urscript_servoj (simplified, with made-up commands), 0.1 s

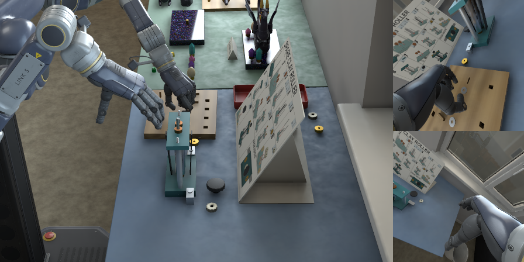R joints 93 93 -40 90 95 -103 1, 361 -471 387, 0 0 -100, 100 0 0, 96, tips 15 -12 123, 21 106 124, 4 106 125, -13 107 122, -28 104 102. L joints 52 78 -111 113 49 -41 33, 427 84 41, 3 -2 -100, -71 70 -4, 17, tips 17 -24 106, 17 -70 108, 6 -43 74, -10 -41 66, -21 -39 60. Torso joints 544. Base. Camera 531 -1569 1100, -3 83 -56, 100 1 -3
right: servoj([1.6261, 1.6298, -0.7003, 1.5756, 1.6550, -1.7932, 0.0153])
right: rq_move(0)
right: set_thumb([0.015, -0.012, 0.123])
right: set_index([0.021, 0.106, 0.124])
right: set_middle([0.004, 0.106, 0.125])
right: set_ring([-0.013, 0.107, 0.122])
right: set_little([-0.028, 0.104, 0.102])
left: servoj([0.9144, 1.3554, -1.9364, 1.9798, 0.8532, -0.7153, 0.5691])
left: rq_move(209)
left: set_thumb([0.017, -0.024, 0.106])
left: set_index([0.017, -0.070, 0.108])
left: set_middle([0.006, -0.043, 0.074])
left: set_ring([-0.010, -0.041, 0.066])
left: set_little([-0.021, -0.039, 0.060])
set_torso([0.544])
set_base([0.000, 0.000, 0.0000])

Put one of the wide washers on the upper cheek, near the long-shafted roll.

left: servoj([0.9124, 1.3316, -1.9508, 1.9627, 0.8294, -0.7071, 0.5671])
left: set_index([0.017, -0.069, 0.108])
left: set_ring([-0.010, -0.040, 0.066])
set_base([0.000, 0.000, -0.0001])
